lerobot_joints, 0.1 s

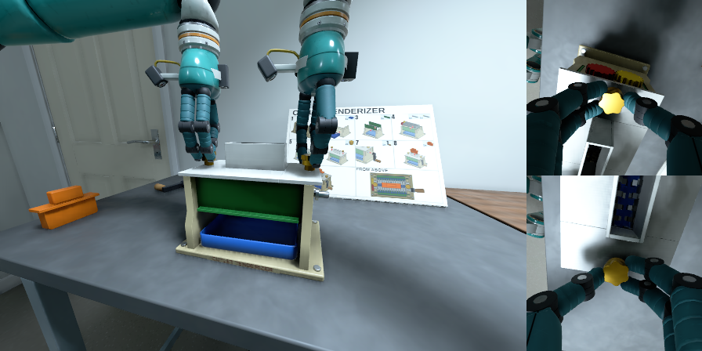R joints 117 19 -79 70 106 -90 48, 453 108 154, -1 1 -100, 89 46 -1, 16, tips 0 -17 144, 12 19 146, -12 14 145. L joints 81 80 -49 115 -79 100 84, 410 281 155, 0 1 -100, 89 47 1, 17, tips 0 17 145, 12 -15 145, -12 -18 146. Torso joints 467. Base. Head 29 14. Camera 189 46 187, 85 47 -24, 49 -87 0
{"right_j1.pos": 116.6, "right_j2.pos": 19.4, "right_j3.pos": -78.6, "right_j4.pos": 70.3, "right_j5.pos": 105.5, "right_j6.pos": -89.6, "right_j7.pos": 47.8, "right_grip.pos": 13, "right_thumb_x.pos": 0.0, "right_thumb_y.pos": -16.9, "right_thumb_z.pos": 144.4, "right_index_x.pos": 11.5, "right_index_y.pos": 18.9, "right_index_z.pos": 146.3, "right_middle_x.pos": -11.5, "right_middle_y.pos": 13.5, "right_middle_z.pos": 145.1, "left_j1.pos": 80.6, "left_j2.pos": 80.1, "left_j3.pos": -49.1, "left_j4.pos": 115.4, "left_j5.pos": -79.5, "left_j6.pos": 100.4, "left_j7.pos": 83.5, "left_grip.pos": 13, "left_thumb_x.pos": 0.0, "left_thumb_y.pos": 17.4, "left_thumb_z.pos": 144.8, "left_index_x.pos": 11.5, "left_index_y.pos": -14.9, "left_index_z.pos": 145.3, "left_middle_x.pos": -11.5, "left_middle_y.pos": -18.2, "left_middle_z.pos": 146.2, "t1.pos": 467.4, "forward.pos": 0.0, "left.pos": 0.0, "turn_left.pos": 0.0, "pan.pos": 29.2, "tilt.pos": 14.0}

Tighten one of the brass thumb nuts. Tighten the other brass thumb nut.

{"right_j1.pos": 118.1, "right_j2.pos": 19.4, "right_j3.pos": -80.8, "right_j4.pos": 70.1, "right_j5.pos": 107.7, "right_j6.pos": -88.6, "right_j7.pos": 74.9, "right_grip.pos": 1, "right_thumb_x.pos": 0.0, "right_thumb_y.pos": -7.0, "right_thumb_z.pos": 141.5, "right_index_x.pos": 11.5, "right_index_y.pos": 9.0, "right_index_z.pos": 143.5, "right_middle_x.pos": -11.5, "right_middle_y.pos": 9.1, "right_middle_z.pos": 144.5, "left_j1.pos": 80.4, "left_j2.pos": 79.6, "left_j3.pos": -48.6, "left_j4.pos": 115.0, "left_j5.pos": -79.3, "left_j6.pos": 100.9, "left_j7.pos": 56.1, "left_grip.pos": 2, "left_thumb_x.pos": 0.0, "left_thumb_y.pos": 7.6, "left_thumb_z.pos": 141.0, "left_index_x.pos": 11.5, "left_index_y.pos": -9.2, "left_index_z.pos": 143.5, "left_middle_x.pos": -11.5, "left_middle_y.pos": -10.0, "left_middle_z.pos": 143.0, "t1.pos": 467.4, "forward.pos": 0.0, "left.pos": 0.2, "turn_left.pos": 0.0, "pan.pos": 29.2, "tilt.pos": 14.0}
